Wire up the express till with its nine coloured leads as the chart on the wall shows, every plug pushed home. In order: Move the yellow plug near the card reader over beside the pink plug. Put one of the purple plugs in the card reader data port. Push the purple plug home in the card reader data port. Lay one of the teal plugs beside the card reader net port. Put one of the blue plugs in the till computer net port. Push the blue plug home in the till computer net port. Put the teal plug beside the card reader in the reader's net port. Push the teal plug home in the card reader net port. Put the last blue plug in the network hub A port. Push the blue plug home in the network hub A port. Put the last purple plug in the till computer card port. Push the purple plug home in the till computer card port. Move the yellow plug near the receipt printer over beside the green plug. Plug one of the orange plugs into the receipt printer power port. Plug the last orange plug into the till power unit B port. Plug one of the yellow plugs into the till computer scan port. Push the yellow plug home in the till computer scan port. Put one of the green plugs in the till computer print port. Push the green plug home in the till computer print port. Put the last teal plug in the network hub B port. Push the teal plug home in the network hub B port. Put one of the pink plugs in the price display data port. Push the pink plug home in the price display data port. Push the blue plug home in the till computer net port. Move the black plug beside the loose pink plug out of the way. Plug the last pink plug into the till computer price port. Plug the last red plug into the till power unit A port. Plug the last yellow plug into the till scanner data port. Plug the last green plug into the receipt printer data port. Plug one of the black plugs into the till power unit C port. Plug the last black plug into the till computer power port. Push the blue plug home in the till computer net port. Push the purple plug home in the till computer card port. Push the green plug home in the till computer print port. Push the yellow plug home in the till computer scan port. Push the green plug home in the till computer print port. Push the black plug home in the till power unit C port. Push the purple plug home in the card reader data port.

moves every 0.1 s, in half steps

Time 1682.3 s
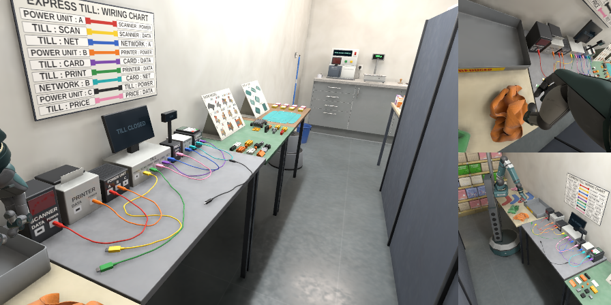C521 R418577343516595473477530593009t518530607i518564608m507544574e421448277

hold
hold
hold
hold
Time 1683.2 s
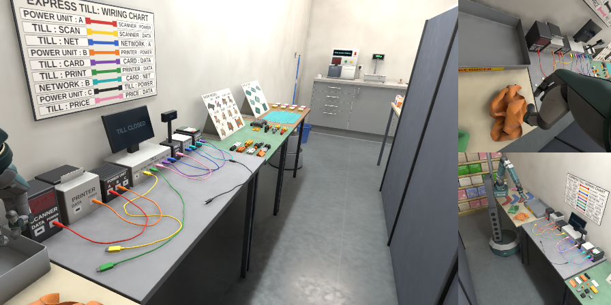C521 R419577343516595473478530593015t518527612i516569615m506544574e422448277

Rt501466516i498534514
Rt499466508i500528505
Rt498478501i501518498
Rt497489498
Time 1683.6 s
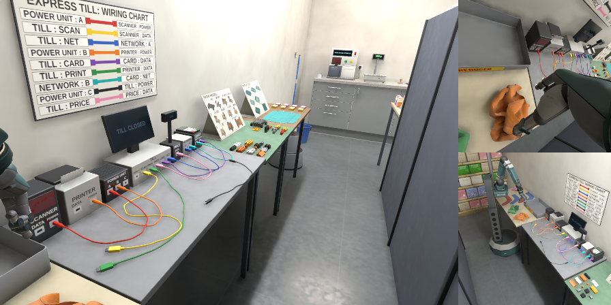C521 R419577343516595473478530593067t517491624i515601625m506544574e422448277

hold
Ri500503499
hold
R501504512502500500500t500516501i500488501
R504508534504502501500t500517501i500489501
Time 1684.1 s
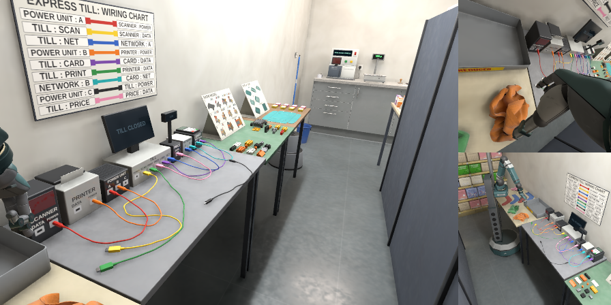C521 R419577343516595473478530593071t516488623i515605624m506544574e422449278

R507516560508502500500t500515501i500487501
R510522580513504501500t500512500i500488500
R512526590515504500500t500514500i500487500
R513530594515504500500t500514500i500488500
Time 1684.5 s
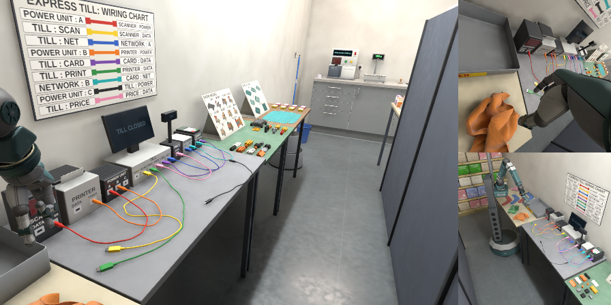C521 R420581357515597479480524595043t516508624i515587625m506544574e422454289

R510536590513502501500t500511500i500488500
R509542584513502501500t500509500i500488500
R509548576513502501500t500501500i500495500
R509554568513504501500t500512498i501487498m500500499
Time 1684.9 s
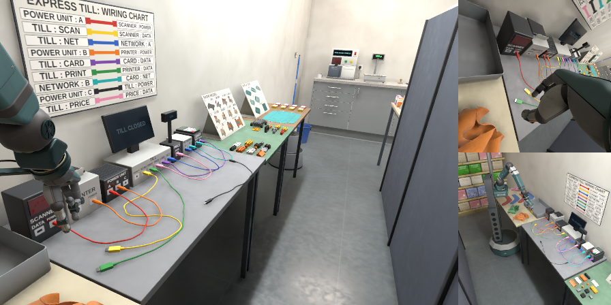C521 R422589376514598487482516597022t516522625i515573625m506544574e423465303

R509558562513502501500t500502500i500496500m500499500
R508562558510502500500t500503500
R506562556508502500500t501512497i502488497m500500499
R506562556510502500500t503530489i505470488m500500497
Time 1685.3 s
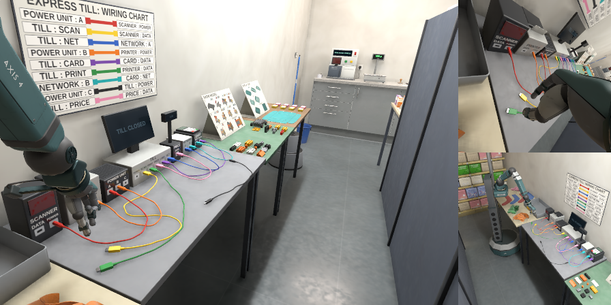C521 R425603391514599494484509598012t516527624i516565625m507543574e424478314

R506562556511502501500t499498501i499502501m500500501
R506562556511502501500
R506556550508502500500
R506546540506502500500
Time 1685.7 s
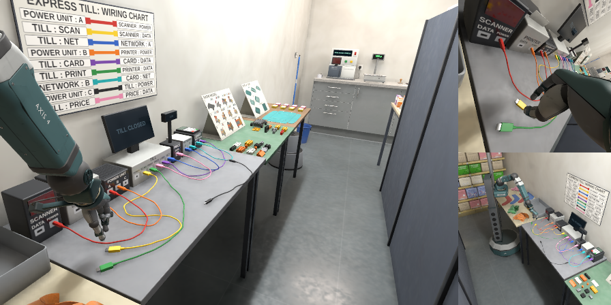C521 R426616403513599500486502599012t515528624i515565626m507543575e425493322

R502528526506502500500t500498500
R501512512
hold
hold
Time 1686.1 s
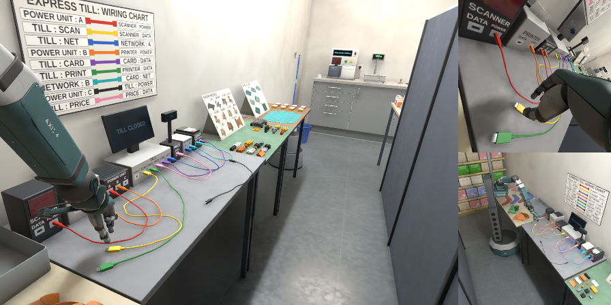C521 R427620407513599502486500599014t515526624i515567626m507543575e425498324

hold
hold
hold
R498498500
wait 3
R508518500499498496500
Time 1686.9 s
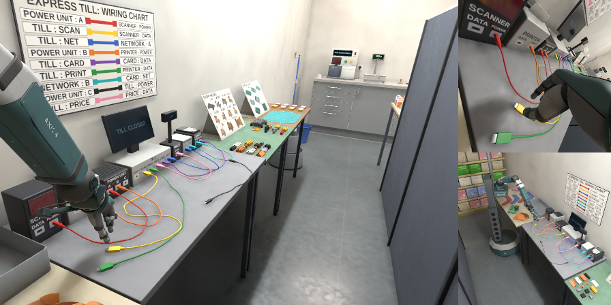C521 R426620407513599502486500599014t515526624i515567626m507543575e425498324

R517534502500496494500
R517536504501496496500
R513532503
R508526500500498498500
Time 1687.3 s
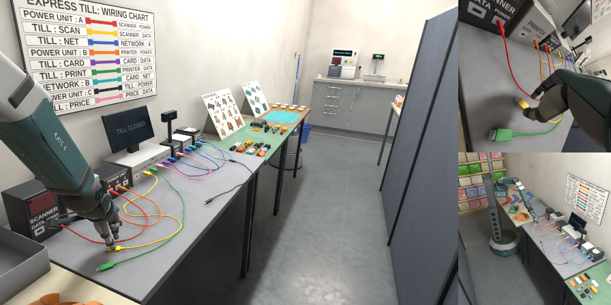C521 R430627408516599502484500599014t515526624i515567626m507543575e427504326

R504522499
R502518500500500500500
R502514500
hold
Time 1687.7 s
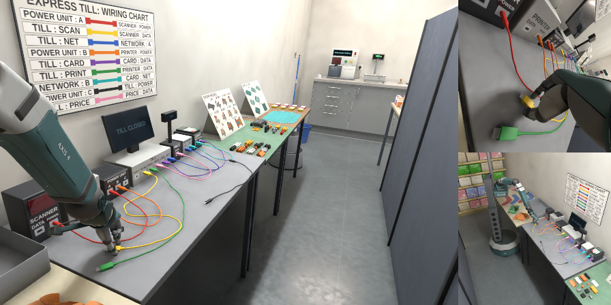C521 R430631408517599502484500599014t515526624i515567626m507543575e427507326

hold
Rt500506500i500494500
hold
Ri500493500
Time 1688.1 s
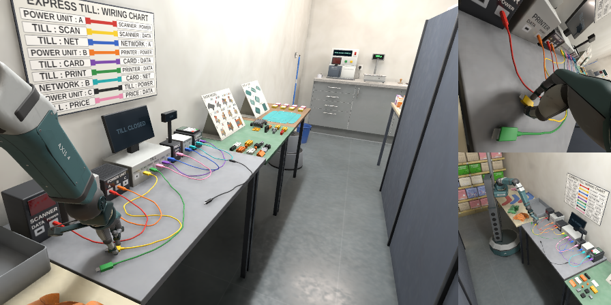C521 R430631408517599503484500599008t515531624i515563626m507543575e427507326

Rt500505500i501492500
Rt500505500i501492500
Rt501501500i501495499
Rt501505498i502492497m500500498
